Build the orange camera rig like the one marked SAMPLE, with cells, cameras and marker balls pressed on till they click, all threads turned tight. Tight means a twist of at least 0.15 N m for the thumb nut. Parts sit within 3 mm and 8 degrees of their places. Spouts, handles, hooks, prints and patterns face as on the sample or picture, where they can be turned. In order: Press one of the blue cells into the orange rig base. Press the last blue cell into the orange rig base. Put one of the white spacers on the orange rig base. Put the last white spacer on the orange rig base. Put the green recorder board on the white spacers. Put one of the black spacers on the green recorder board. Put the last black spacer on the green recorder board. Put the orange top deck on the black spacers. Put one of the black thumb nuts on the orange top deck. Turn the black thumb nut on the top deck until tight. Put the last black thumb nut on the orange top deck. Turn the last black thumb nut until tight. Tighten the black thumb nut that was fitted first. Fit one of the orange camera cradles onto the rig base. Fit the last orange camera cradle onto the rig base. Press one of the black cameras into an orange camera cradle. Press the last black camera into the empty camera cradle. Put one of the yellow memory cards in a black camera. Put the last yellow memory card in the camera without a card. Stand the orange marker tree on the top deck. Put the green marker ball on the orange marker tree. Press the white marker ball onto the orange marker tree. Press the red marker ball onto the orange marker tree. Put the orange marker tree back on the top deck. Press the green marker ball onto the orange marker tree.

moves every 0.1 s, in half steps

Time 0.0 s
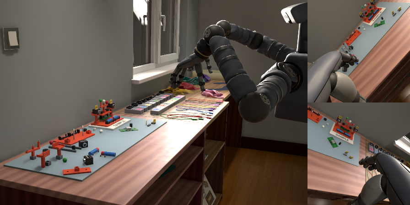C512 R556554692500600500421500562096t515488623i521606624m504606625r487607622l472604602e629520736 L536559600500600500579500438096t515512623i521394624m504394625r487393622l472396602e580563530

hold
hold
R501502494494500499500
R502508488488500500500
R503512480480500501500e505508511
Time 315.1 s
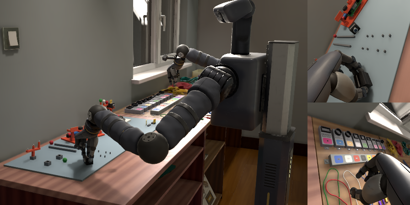C512 R528586785507600505456499590013t515527624i515566626m507544574r490540566l478539560e611565747 L439630596491599495549500413029t515475624i524432626m506431625r490459565l478460559e503592515

Lt504468489i498517495r500500497
Lm500515495r500500497l501499498
Ll500500498
Lr500500497l500500498
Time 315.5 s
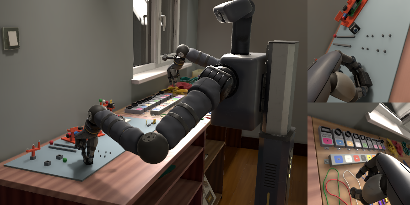C512 R528586785507600505456499590013t515527624i515566626m507544574r490540566l478539560e611565747 L439630596491599495549500413028t515475624i524432625m507432625r490459561l479460555e503592515

hold
Lm499514494r500499497l500499498
L500488500
L500472500
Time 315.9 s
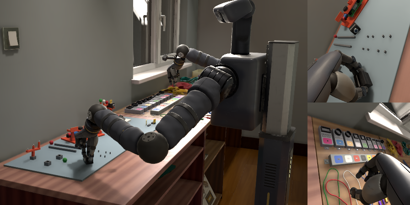C512 R528586785507600505456499590013t515527624i515566626m507544574r490540566l478539560e611565747 L439629596491599495549500413028t515475624i524432625m507432625r490459558l479459553e503591515

L500442500r499499498l500499498
L500410500
L500394500
L500400500
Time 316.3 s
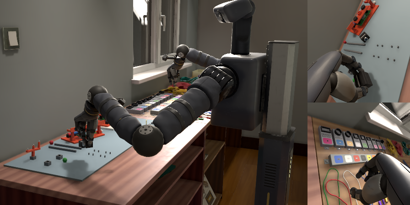C512 R529586785507600505456499590013t515527624i515566626m507544574r490540566l478539560e611565747 L439610596491599495549500413028t515475624i524432625m507432625r490458556l478458551e499586515

L500428500
L500466500
hold
hold
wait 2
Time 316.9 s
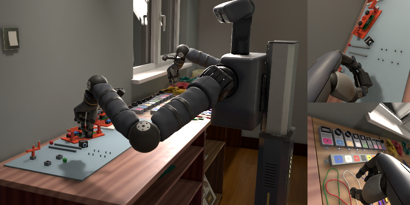C512 R528586785507600505456499590013t515527624i515566626m507544574r490540566l478539560e611565747 L439604596491599495549500413028t515475624i524432625m507432625r490458556l478458551e496583516

B500500496
B500500484
B500500466
R504500502 L502498502 B500500449
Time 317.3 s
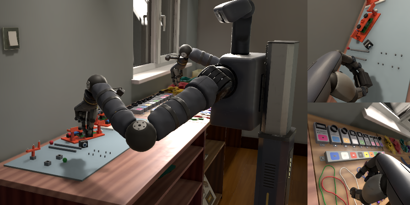C512 R536586788508600505460499592013t515527624i515566626m507544574r490540566l478539560e617565746 L438604603491599496545500411028t515475624i524432625m507432625r490458556l478458551e492583521

R505502505 L503498504 B500500438
R506500503 L501498504 B500500433
B500500433
L500500500 B500500438
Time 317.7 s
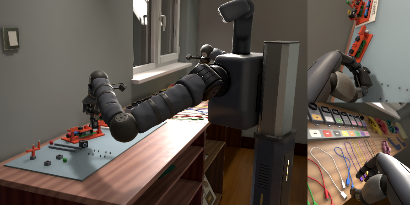C512 R573586796508600503479499598013t515527624i515566626m507544574r490540566l478539560e644564740 L441604634490599497527500404028t515475624i524432625m507432625r490458556l478458551e477584543

B500500448
L500500498 B500500463
R498500498 B500500481
R494500497 L499500496
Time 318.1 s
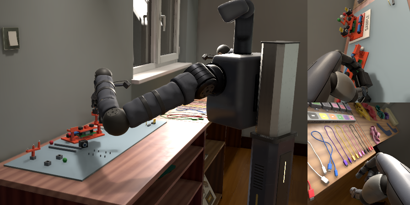C512 R595586798508600502490499600013t515527624i515566626m507544574r490540566l478539560e659564733 L445604652490599498515500401028t515475624i524432625m507432625r490458556l478458551e471584557

L497500496
R496498499
hold
hold
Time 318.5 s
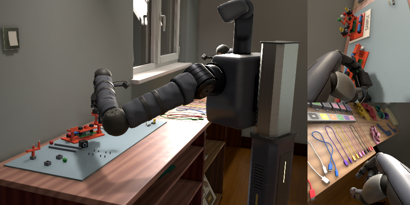C512 R594586798509600502490499600013t515527624i515566626m507544574r490540566l478539560e658565733 L445604651490599498516500401028t515475624i524432625m507432625r490458556l478458551e471583557

R502500500
hold
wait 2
L499496510500506500500
L495494522500514500500
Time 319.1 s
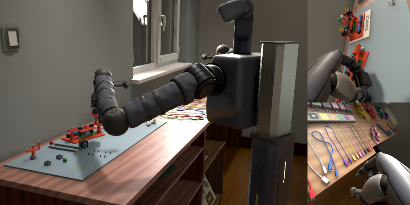C512 R594586798509600502490499600013t515527624i515566626m507544574r490540566l478539560e658565733 L445604651490599498515500401028t515475624i524432625m507432625r490458556l478458551e471584557

L488494545500526500500
L481494570500540500500
L475498596502554502500
L474504610502564502500
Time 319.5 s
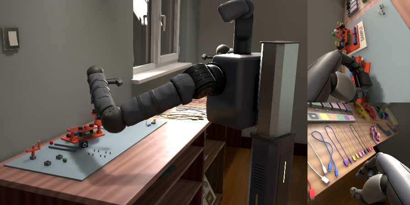C512 R594586797509600502490499600013t515527624i515566626m507544574r490540566l478539560e658565733 L441603666490599502486500401028t515475625i524432625m507432625r490458556l478458551e467586575

L474508610502566502500
L475510602502560502500
L479520582504550502500
L482530562502538502500
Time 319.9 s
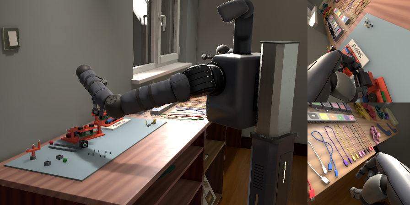C512 R594586798509600502490499600013t515527624i515566626m507544574r490540566l478539560e658565733 L436605688491599507445501416028t515475624i524432625m507432625r490458556l478458551e467579605

L487538535502522502500
L494540515502510502500
L498530502
L498512500500500500500
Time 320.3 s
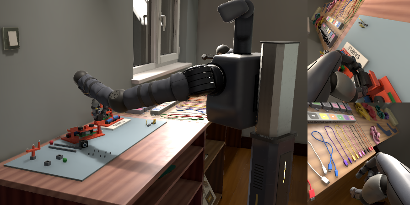C512 R594586798509600502490499600013t515527624i515566626m507544574r490540566l478539560e658565733 L434613693491599509436501423028t515475624i524432625m507432625r490458556l478458551e469577613

hold
hold
hold
L502502496
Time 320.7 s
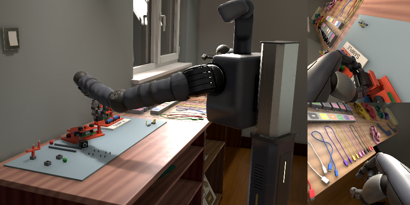C512 R594586798509600502490499600013t515527624i515566626m507544574r490540566l478539560e658565733 L434613693491599509436501423028t515475624i524432625m507432625r490458556l478458551e469577613

L507504495498498502500
L507504495496498501500
L504506497
L500508498
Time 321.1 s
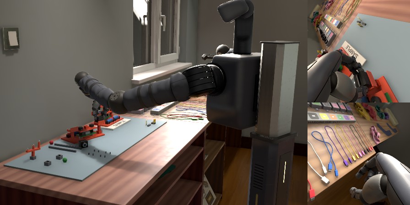C512 R594586798509600502490499600013t515527624i515566626m507544574r490540566l478539560e658565733 L435614692491599507437499422028t515475624i524432625m507432625r490458556l478458551e469579612

L500508500
L500508500
L500508500
hold
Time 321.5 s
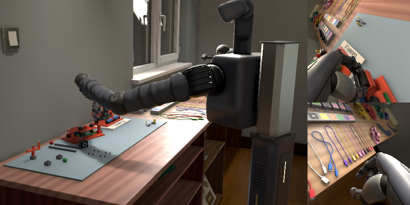C512 R594586798509600502490499600013t515527624i515566626m507544574r490540566l478539560e658565733 L435615692491599507437499422028t515475624i524432625m507432625r490458556l478458551e470579612

hold
hold
hold
L500512500
L500520500
